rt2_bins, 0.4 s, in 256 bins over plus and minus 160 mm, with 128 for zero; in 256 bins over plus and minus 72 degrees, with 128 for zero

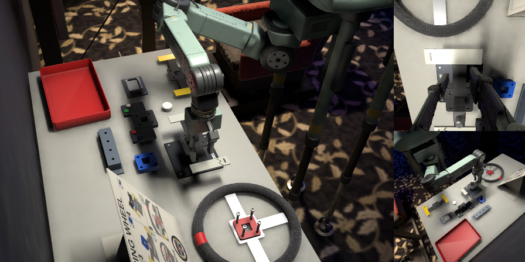R 569 247 941, 0 0 -100, 100 0 0, 42. Base. Camera 883 1000 1844, -26 -65 -71, -94 33 4

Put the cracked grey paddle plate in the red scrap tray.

0 128 128 126 128 128 128 255 128 128 128
